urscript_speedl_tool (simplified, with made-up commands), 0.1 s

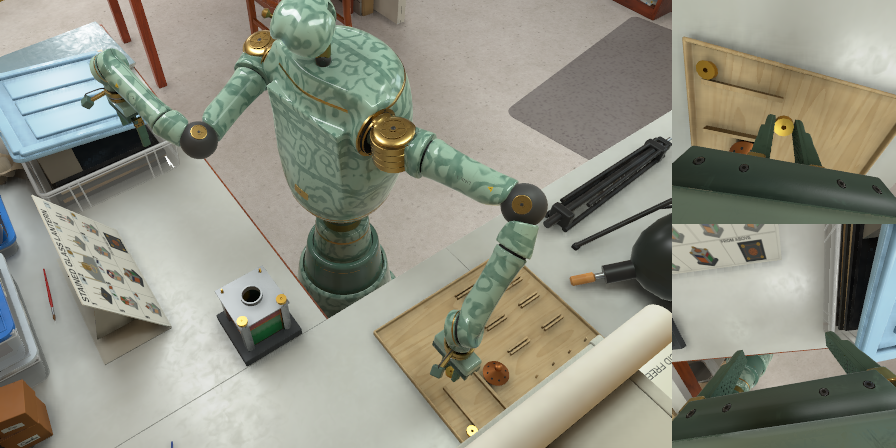R -583 1021 1187, 0 100 0, -66 0 75, 110. L 247 1285 590, 0 100 -1, -57 0 82, 25. Base. Camera 2142, -2 77 64, 100 2 0

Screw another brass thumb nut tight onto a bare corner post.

right: speedl(in_tool([0.000, 0.000, 0.000, 0.00, 0.00, 0.00]), a=5)
right: rq_move(0)
left: speedl(in_tool([0.137, 0.228, -0.082, 0.06, -0.02, -0.91]), a=5)
left: rq_move(255)
set_base([0.000, 0.000, 0.00])
